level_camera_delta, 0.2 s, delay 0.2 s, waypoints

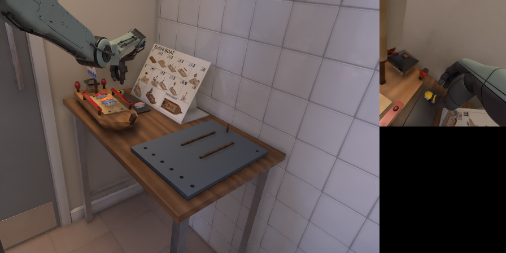R -322 437 1294, -3 100 3, -66 -4 75, 32, tips 19 31 149, 31 81 150, 8 81 150, -13 49 79. Base. Camera 1372, 5 46 89, 100 -10 0

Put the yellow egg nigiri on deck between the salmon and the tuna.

R500528500501500500501t500500500m500499500r500500499 B500500500
